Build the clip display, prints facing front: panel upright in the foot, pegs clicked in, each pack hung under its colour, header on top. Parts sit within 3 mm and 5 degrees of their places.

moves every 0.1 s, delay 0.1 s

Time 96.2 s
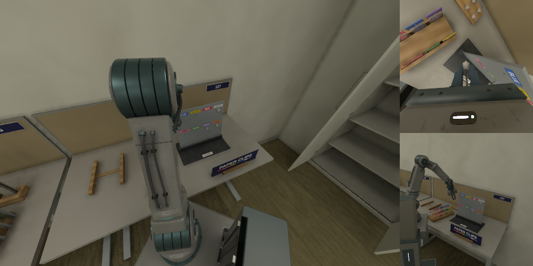C542 R465629400497593537529466589014e475524307 E431543

R541492505501515512500
R542492508502514512500
R542494511502514513500
R543496513502515513500
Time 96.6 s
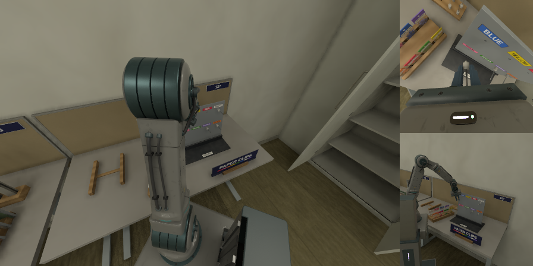C542 R481626402489591540550470581014e482523305 E431543

R542496516503515513500
R541497518504514513500
R540498519504514513500
R539499521503514513500
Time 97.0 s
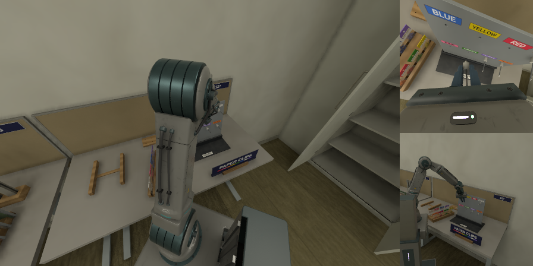C542 R501624408481586548573480565014e490525309 E431543

R535500523503514513500
R530500523503514513500
R522500521503513512500
R513500519502512511500e516509510
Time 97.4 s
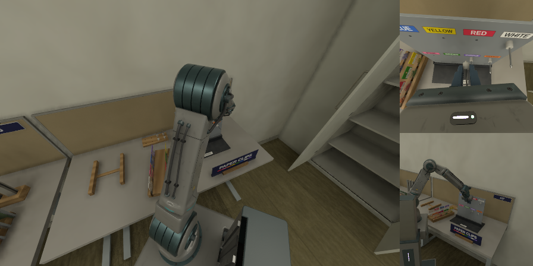C542 R515624417476579556588493548014e498530316 E431543

R503500518501508507500
R497500515501504504500
R495500509
hold
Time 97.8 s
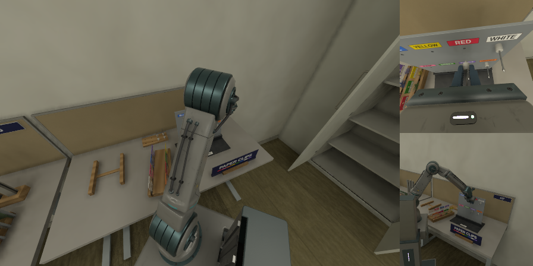C542 R517624424474576560592501539014e503533320 E431543

hold
hold
hold
R498498504
R497497507499499500500
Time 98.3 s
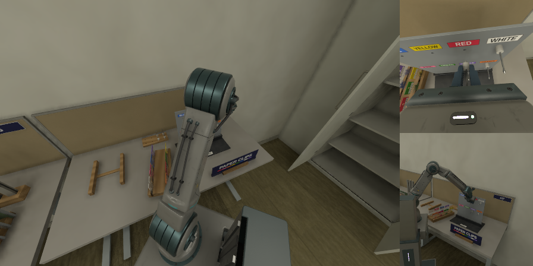C542 R517624425474576560592501539014e503533321 E431543

R496496510498498499500
R495496511499498499500
R495498509
R497499507
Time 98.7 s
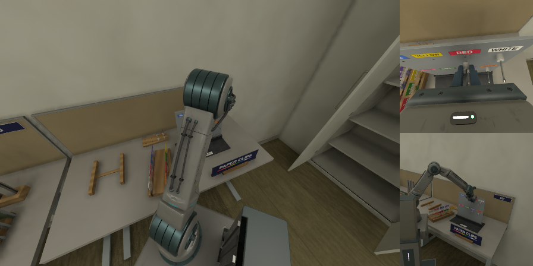C542 R515622429473577558591501541014e502534323 E431543

R498499505
R498499503
R498500504
R496500507
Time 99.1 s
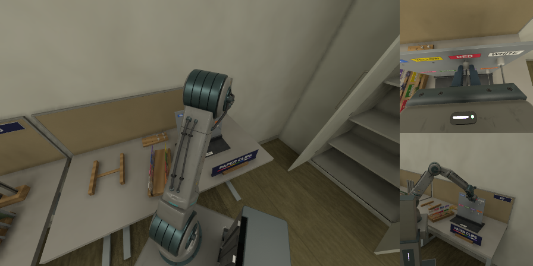C542 R514622431473577558591501541014e502535325 E431543

R496501508
R495501508
hold
hold
